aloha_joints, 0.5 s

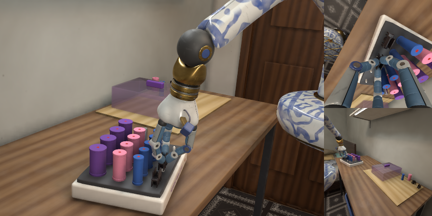R joints -72 54 -16 75 6 46 51, 370 506 90, 18 2 -98, 97 13 18, 12, tips 0 -5 145, 12 6 146, -20 11 146. Torso joints 544. Base. Camera 36 1164 445, 45 -84 -31, -87 -49 6
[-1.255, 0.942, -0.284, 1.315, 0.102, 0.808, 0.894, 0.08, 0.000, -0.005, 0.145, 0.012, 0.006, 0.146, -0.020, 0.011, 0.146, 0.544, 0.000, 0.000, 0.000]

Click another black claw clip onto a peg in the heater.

[-1.252, 0.967, -0.279, 1.313, 0.104, 0.785, 0.896, 0.00, 0.000, 0.000, 0.142, 0.001, 0.004, 0.141, -0.008, 0.007, 0.141, 0.544, 0.000, 0.000, 0.000]
